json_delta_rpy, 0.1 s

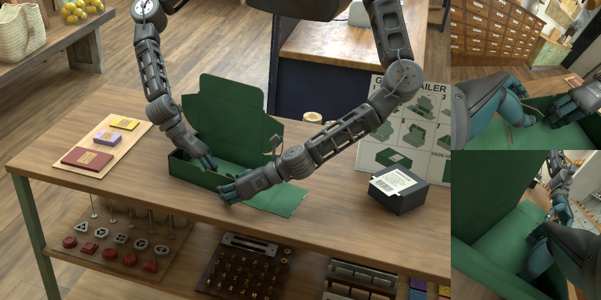R 491 -52 855, -2 2 -100, -7 100 3, 94, tips 16 -9 124, 21 98 126, 4 103 124, -12 102 122. L 535 81 886, -20 -81 -56, -98 15 13, 41, tips 15 -19 125, 21 -75 126, 4 -75 125, -12 -75 122. Base. Camera 1488 665 1776, -70 -44 -57, -53 85 1

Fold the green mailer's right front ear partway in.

{"right": {"grip": 0.83, "thumb": {"thumb_x": -0.9, "thumb_y": -0.8, "thumb_z": -0.2}, "middle": {"middle_x": 0.7, "middle_y": 1.3, "middle_z": -0.1}}, "left": {"grip": 0.42}}
